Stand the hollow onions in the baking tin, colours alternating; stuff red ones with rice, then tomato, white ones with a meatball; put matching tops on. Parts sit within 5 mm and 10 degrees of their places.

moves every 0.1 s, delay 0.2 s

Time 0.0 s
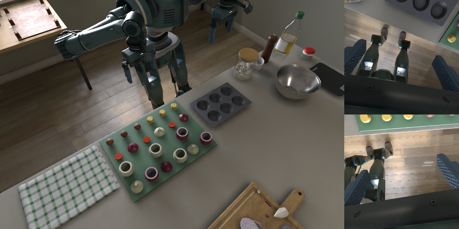C554 R468650410500600500427500432110e401625425 L550632449500600499427499431110e585585516

hold
B499498504
B498493513
B496485526
B494478539
B493472549
B492468556
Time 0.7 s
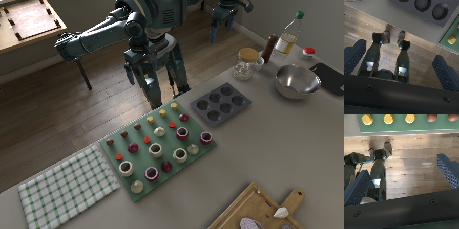C554 R471650408500600500430500428110e402625421 L551632450500600499431499428110e583585518

B492465560
B492465562
B492467559
B493469554
B494474546
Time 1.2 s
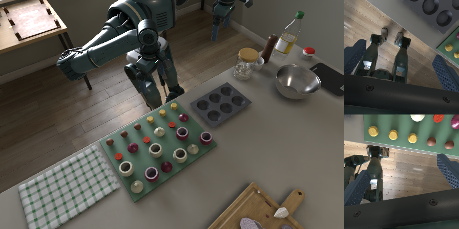C554 R482650397500600500447500415110e411625397 L551632456500600499447499415110e569585528

B495480535
B496488523
hold
hold
hold
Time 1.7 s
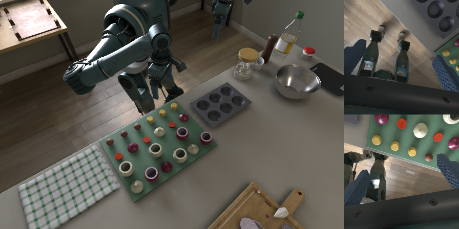C554 R490650392500600500459500409110e422625381 L551632459500600499459499409110e557585534

hold
hold
hold
hold
R506500493500507500460 L502500507
R513500486500515500500e516512494 L503500515
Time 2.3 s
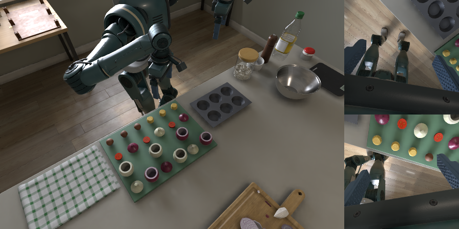C554 R490650392500600500458500409110e422625381 L551632459500600499459499409110e557585534

R519500480500517500500e519508495 L506500522e504497512
R521499477500516500500e519501495 L507500526e506500526
R523501474500516500500e520501495 L507500531e507502531
R526506472500517500500e522504496 L507500534e506502534
R525515474499518500500 L508500536
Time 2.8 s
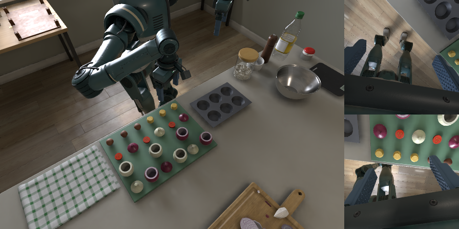C554 R497650385500600500440500420083e429628378 L553632467500600499459500409110e559585542

R520526479499518500500 L509500537
R514536485500518500500 L509500538
R509541490500518499500 L508500538
R506542493500519499500 L508500537
R504542495500519500500 L508500536e496505534
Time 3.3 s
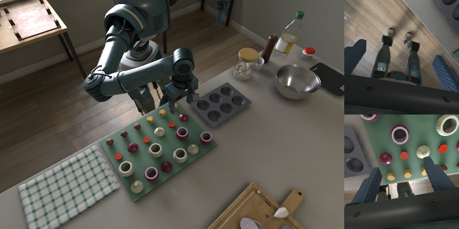C554 R507660372499600500418500443070e437631377 L558632486500600499459499409110e563587561

R503539497500518500500 L507500533e495505531
R502534499500518500500 L506500528e495505526
R501527499500518500500 L505500522
R500520500500518500500 L504500516
R500514500500514500500 L503499510
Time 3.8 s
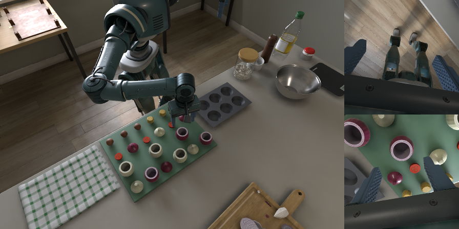C554 R509681370500600500403500474070e435634377 L563632504500600499459499409110e561590578

R500506500500507500500 L501499504
L500500501
hold
hold
R500511499
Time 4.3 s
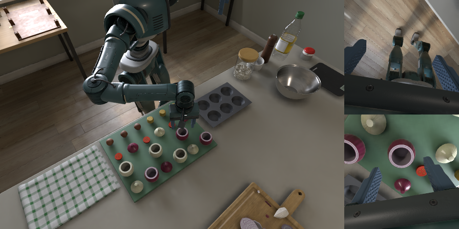C554 R509687370499600500400500493070e434635378 L564632509500600499459499409110e561592583

R500522497
R500529497
R501527498
R501522500
R500515500
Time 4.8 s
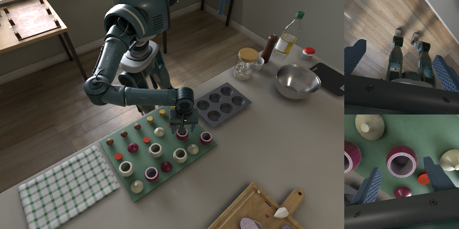C554 R509696369499600500400499493070e435636378 L564632508500600499459499409110e561592583

R500508500
hold
R500500500500501499500
R500500500500501499484
R500500500500500500500
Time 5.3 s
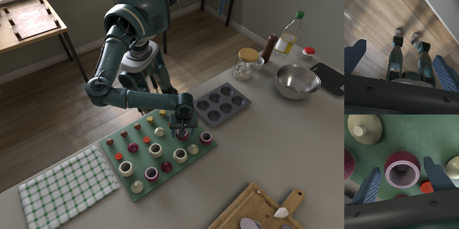C554 R509702369500600500400500493070e435638378 L564632508500600499459499409110e561592583

R500500500
hold
hold
hold
R501487502
R505475506
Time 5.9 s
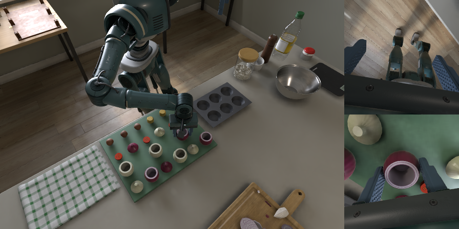C554 R509702369500600500400500493056e435638378 L564632508500600499459499409110e561592583

R515469516499502500500
R524472528499503500500
R531480535500504500500
R535490538500504500500
R536497540500504501500
